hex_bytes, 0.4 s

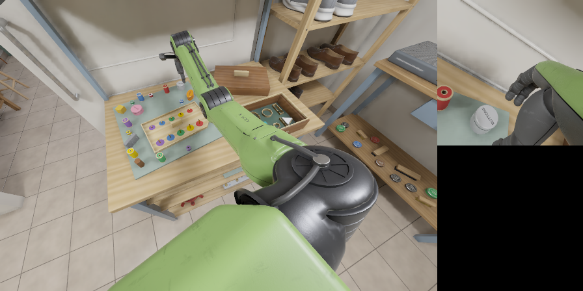R -186 441 692, -4 100 5, -32 -6 95, 60, tips 15 9 125, 24 85 126, 7 85 125, -10 40 66. Base. Camera 1394, 0 85 53, 100 0 0

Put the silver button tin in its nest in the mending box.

85588D7ED7CC7CE75A5F8800800800800800800800800800800800800800800800
